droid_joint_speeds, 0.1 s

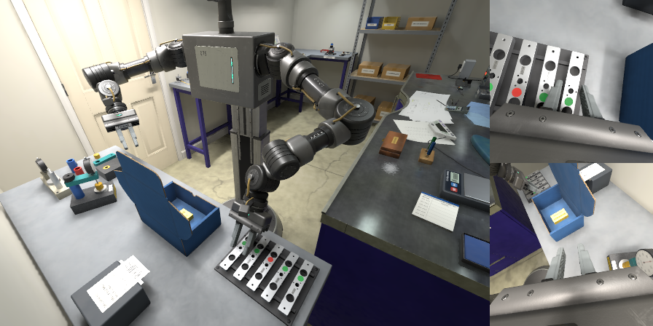R joints 73 42 -68 116 -59 -10 -89, 539 -99 208, 30 64 -71, 91 -42 0, 24. L joints 61 59 -80 99 -46 -30 -72, 590 392 31, 53 -5 -85, -10 -100 0, 34. Torso joints 845. Base. Camera 919 635 597, -69 -45 -56, -53 85 -3

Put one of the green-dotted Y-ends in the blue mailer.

[0.00, 0.00, 0.00, 0.00, 0.00, 0.01, -0.01, 0.78, 0.02, -0.03, -0.01, -0.01, -0.05, -0.04, 0.02, 0.87, 0.000, 0.000, 0.000, 0.00]
